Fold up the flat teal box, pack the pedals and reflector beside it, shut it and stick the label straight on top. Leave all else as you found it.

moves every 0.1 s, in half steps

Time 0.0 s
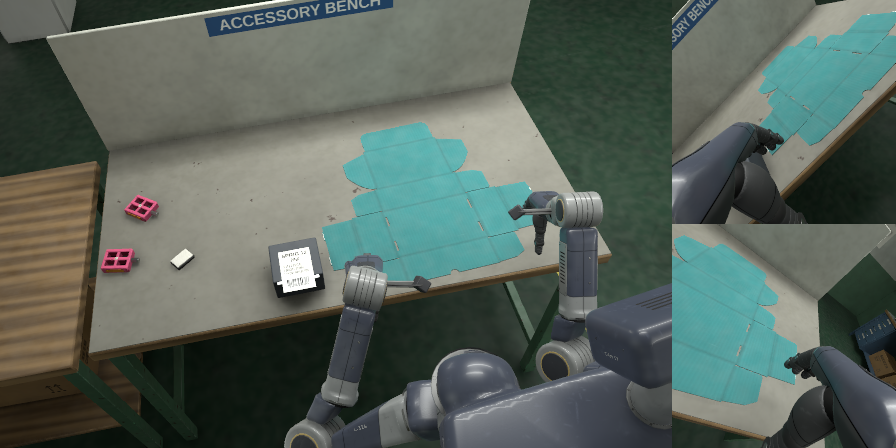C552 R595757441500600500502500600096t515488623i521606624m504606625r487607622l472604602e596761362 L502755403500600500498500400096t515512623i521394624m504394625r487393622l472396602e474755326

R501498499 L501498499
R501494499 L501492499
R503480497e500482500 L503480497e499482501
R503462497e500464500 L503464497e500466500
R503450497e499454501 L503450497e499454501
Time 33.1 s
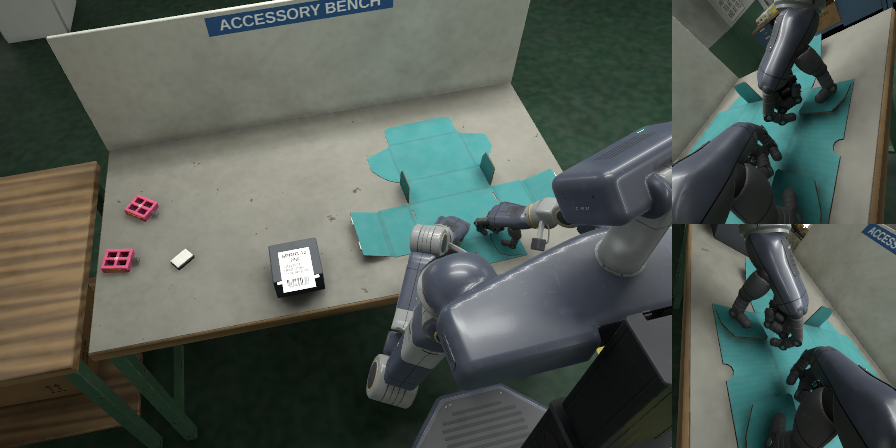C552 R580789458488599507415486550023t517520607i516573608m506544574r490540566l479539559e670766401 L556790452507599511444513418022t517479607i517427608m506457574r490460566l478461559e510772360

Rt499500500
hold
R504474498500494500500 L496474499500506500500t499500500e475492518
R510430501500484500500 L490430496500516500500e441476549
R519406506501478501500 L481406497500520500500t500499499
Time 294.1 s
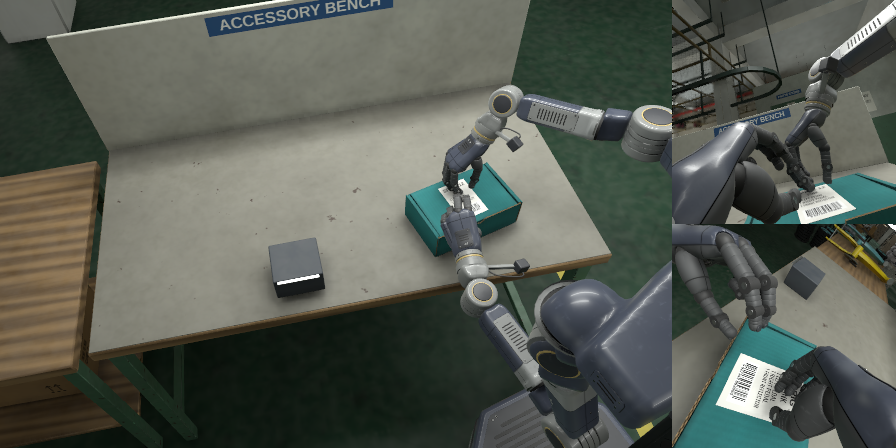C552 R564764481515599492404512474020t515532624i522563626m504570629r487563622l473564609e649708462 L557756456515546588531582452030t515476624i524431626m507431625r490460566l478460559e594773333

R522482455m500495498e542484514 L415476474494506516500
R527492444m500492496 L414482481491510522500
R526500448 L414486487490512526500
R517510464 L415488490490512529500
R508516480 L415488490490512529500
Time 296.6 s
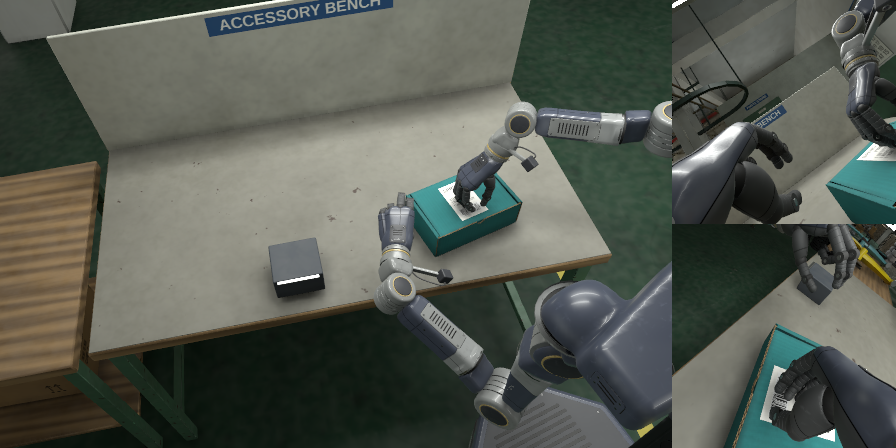C552 R569767469514599492404512474015t515532624i521562625m504562626r488565622l473564609e661708465 L522751450508561579494579439034t515478624i524428626m507428625r490460566l478460559e565775350

R516456506500502500500t500490500i500509500m500516502r500508500l500509500e513476504 Lt500524500i500476500m500476500
R533450514503506503500t500482500i500517500m500515498r500511500l499517500e538474505 Lt500523500i500474499m500474500
R555456523504510504500t500476500i499524500m500517497r501517500l498524500e560478506 Lt500520499i500480498m500480500
R574464535505512507500t500473500i499527500m500519498r500522500l499524497e582484502 Lt500513498
R584470541506514508500t501476500i500526500m500523500r500524501l500520494e589490497 Lt500507499
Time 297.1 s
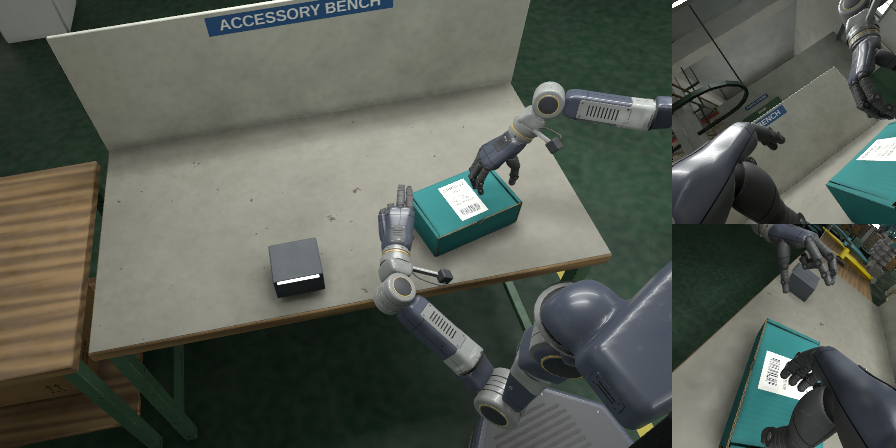C552 R580757475511599493402510481063t515508625i521587626m504585626r488583623l471590609e674702466 L522751450508561579494579439096t515510624i524395624m507395626r490460566l478460559e565776350

R587472541506514508500t500480498m500521499r500521499l502512495e589494492
R585472540505516507500r500513499l501508496e587496485
R585472540505516507500i500503499r500508498l500505497e584496479
R585472540506516508500e575494477
R584472541506514508500e571496473 L501500499
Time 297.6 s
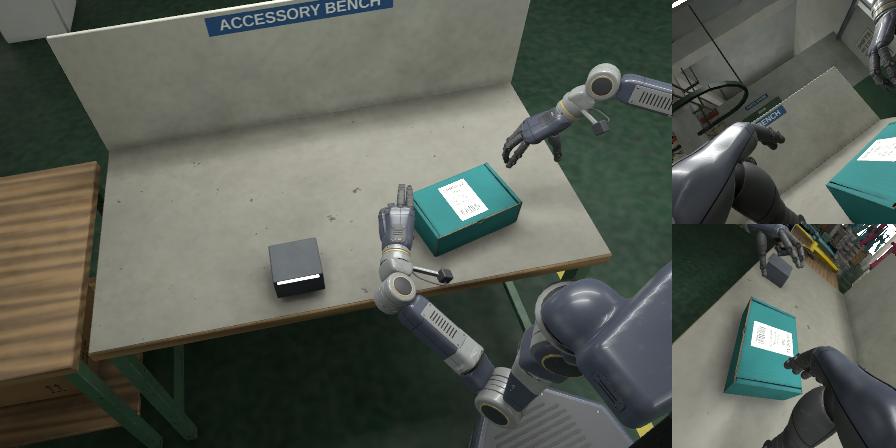C552 R605748488501600499400501498096t515488623i521605624m504606625r488606621l472602603e699700461 L522751451508561579494579439096t515512623i524394624m507394626r490460566l478460559e565775350

R562478530504510504500r500501500
R527490511501504501500
hold
hold
hold
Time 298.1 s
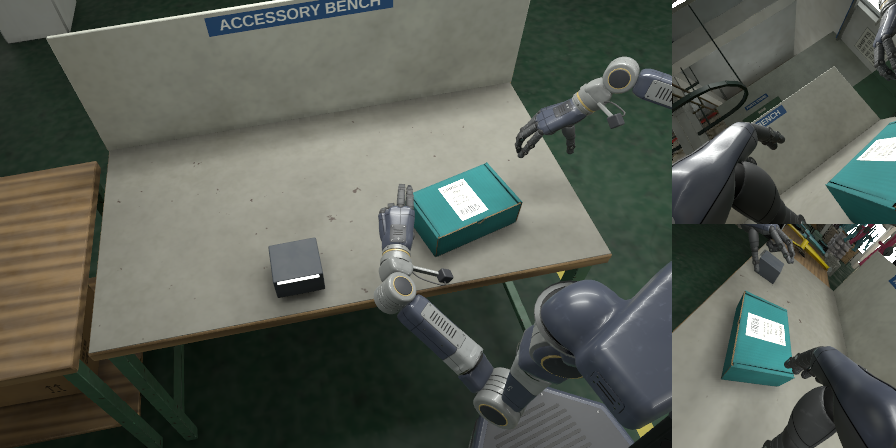C552 R611746491500600500400500501096t515488623i521606624m504606625r488607621l472602604e705700458 L522751451508561579494579439096t515512623i524394624m507394626r490460566l478460559e565776350

hold
hold
L500498494
hold
hold
hold
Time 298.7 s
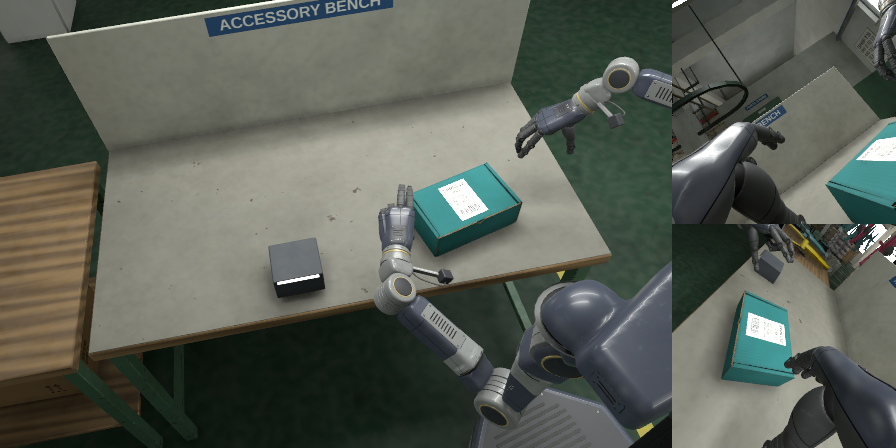C552 R611746491500600500400500501096t515488623i521606624m504606625r488607621l472602603e705700458 L522751450508561579494579439096t515512623i524394624m507394626r490460566l478460559e565776350

hold
hold
hold
hold
hold
